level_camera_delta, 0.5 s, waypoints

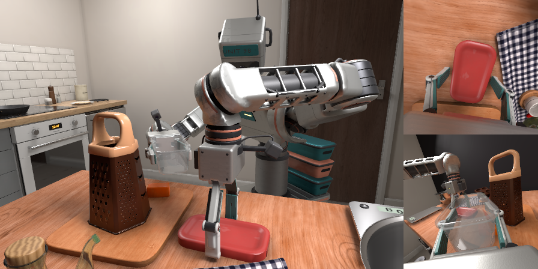R -84 207 649, 25 0 -97, -97 0 -25, 77. L 34 298 454, -1 100 0, -36 0 -93, 112. Camera 315, -1 23 97, 100 2 0

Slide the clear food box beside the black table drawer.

R500500500500500500491 L473351546499543500500
